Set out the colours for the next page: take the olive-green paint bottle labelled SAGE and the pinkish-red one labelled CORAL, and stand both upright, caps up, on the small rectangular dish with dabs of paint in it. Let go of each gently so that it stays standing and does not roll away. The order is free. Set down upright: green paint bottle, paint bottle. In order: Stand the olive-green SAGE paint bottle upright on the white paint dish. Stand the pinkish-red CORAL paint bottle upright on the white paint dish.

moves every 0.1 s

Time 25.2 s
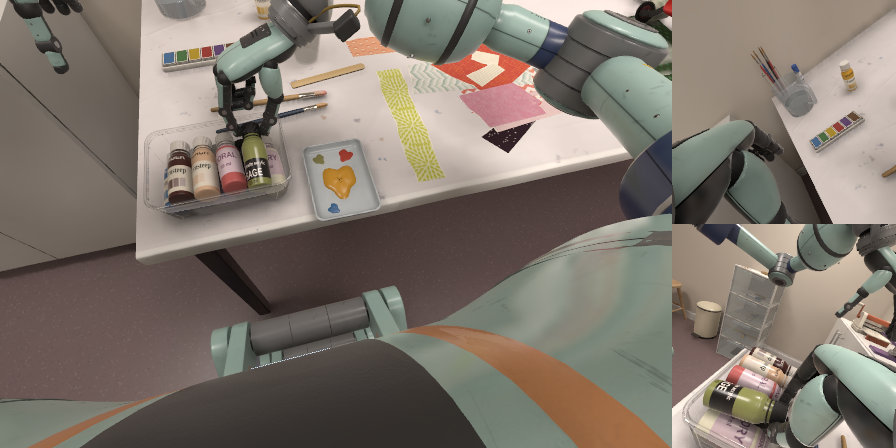C563 R472591338488595472405480476012t515527624i515564625m507544569r490541560e576559330 L420562352500600500523500403096t515512623i521394624m504394625r487393622e378552270

R503468490504500487500r500501498
R503465488505497490500t501505499i501494499r500501500
R504465488507494495500t501507499r500501500e491475507
R506466489510490502500i501493498m499500499e498481504
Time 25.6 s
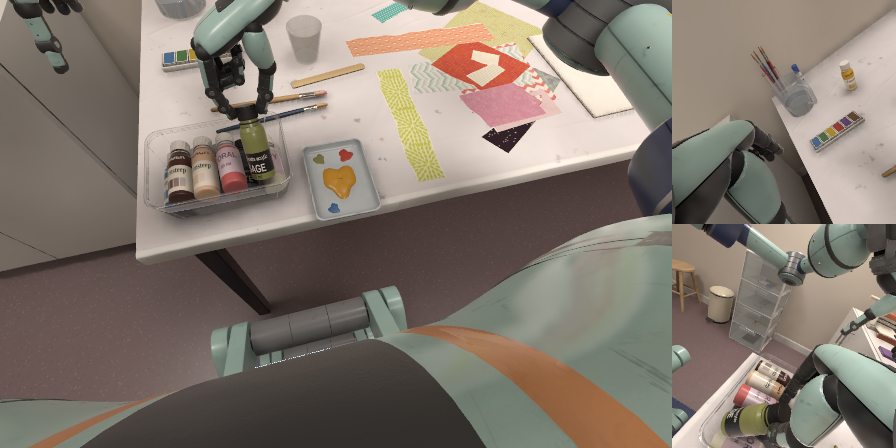C563 R474576334502598481405496470012t515527624i515564626m507544566r490542559e573547334 L420562352500600500523500403096t515512623i521394624m504394625r487393622e378552271

R510469491513487508500t501508498i501492498r500501499e505489501
R515474490514485512500t500509498i501491498m500501498r500501498e515499497
R520480489514484514500t501510497i501491497m500501498e520503495
R525488487514483514500m500501498r500501498
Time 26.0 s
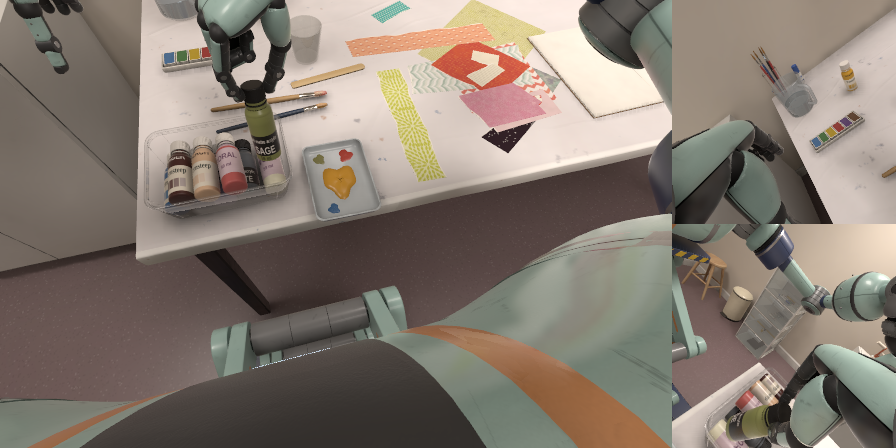C563 R480566331486599500415488448012t515528624i515564625m506545564r490543557e580543333 L420562352500600500523500403096t515512623i521394624m504394625r487393622e378552271

R529494486514483514500t501511497i502489497
R532498484514483514500m500500499
R533500484515483514500
R532501485515483514500
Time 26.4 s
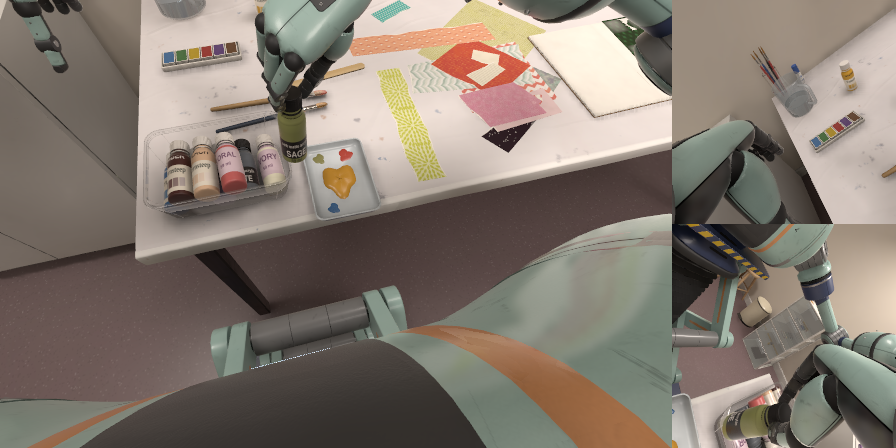C563 R491565326467594513431486429012t515528624i516564626m506545563r490543556e596548326 L420562352500600500523500403096t515512623i521394624m504394625r487393622e378552271

R532502485514483514500
R532503486514483514500
R532502486514483514500e533508473
R530502486514484513500e531504473
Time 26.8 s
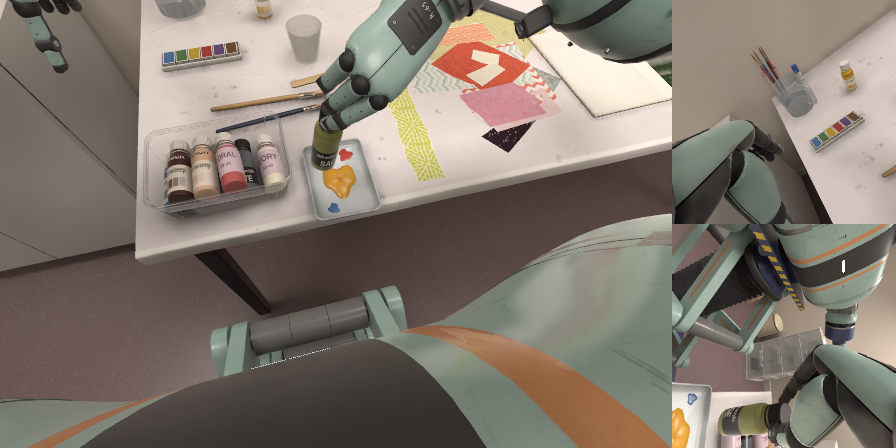C563 R505566320442579521456492411012t515528624i516564626m506545563r490543556e612553314 L420562352500600500523500403096t515512623i521394624m504394625r487393622e378552271

R528502487514485512500
R523502490511487510500
R516501493507491507500
R508500496504495504500
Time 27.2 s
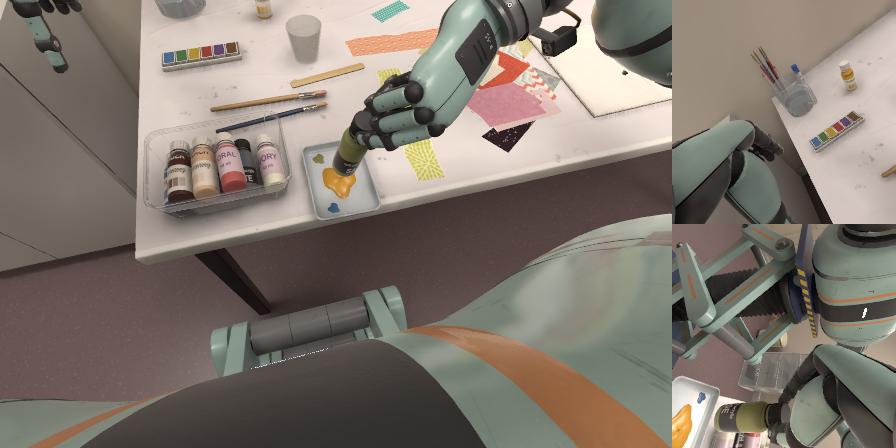C563 R512566317430568521471500404012t515528624i516564626m506545563r490543556e623552303 L420562352500600500523500403096t515512623i521394624m504394625r487393622e378552271

R503499498
hold
hold
R500500499499500498500
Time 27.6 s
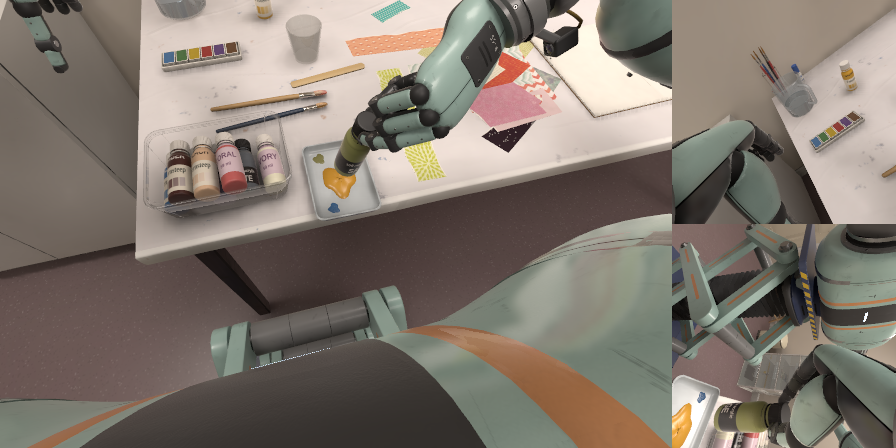C563 R513566317429568521472501404012t515528624i516564626m506545563r490543556e624552303 L420562352500600500523500403096t515512623i521394624m504394625r487393622e378552271

R500501499498500495500
R500502500496500490500
R500503500494500487500
R500506500493500485500
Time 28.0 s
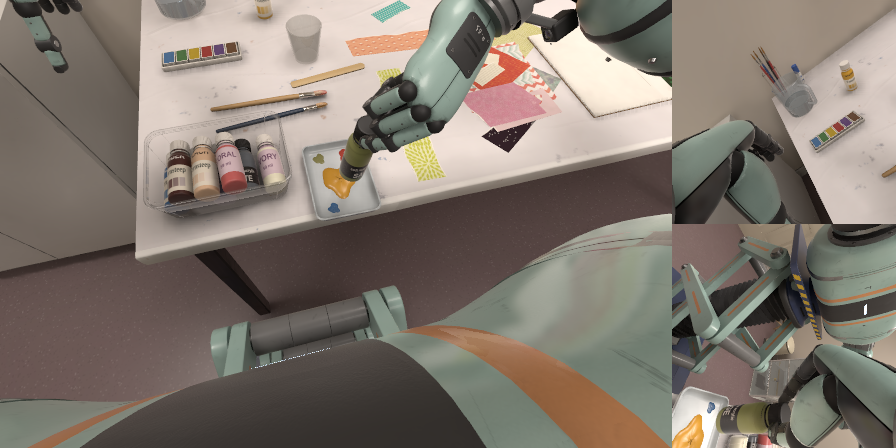C563 R513568317440578516472498404012t515528624i516564626m506545563r490543556e620552307 L420562352500600500523500403096t515512623i521394624m504394625r487393622e378552271

R500509499493500484500
R500515499494500486500
R499520500495500489500
R499521500496500492500t502511497
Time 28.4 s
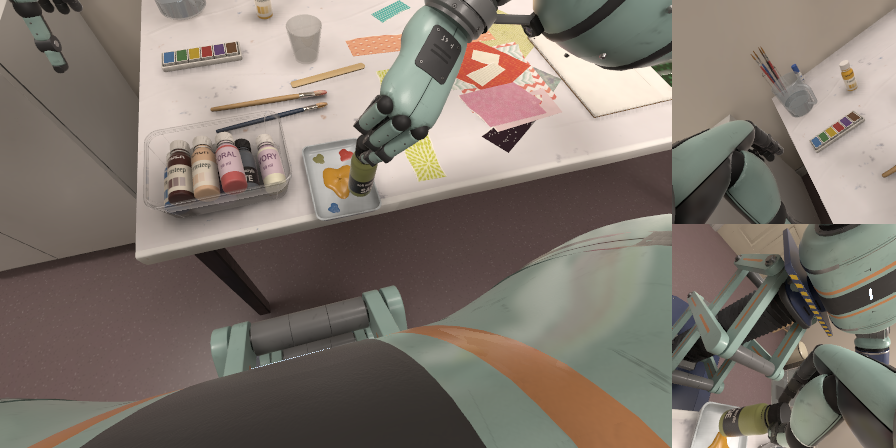C563 R513576317456589508472495404012t515528624i516564626m506545563r490543556e613554313 L420562352500600500523500403096t515512623i521394624m504394625r487393622e378552271

R500519499498500495500
R500513499
R501508499
hold
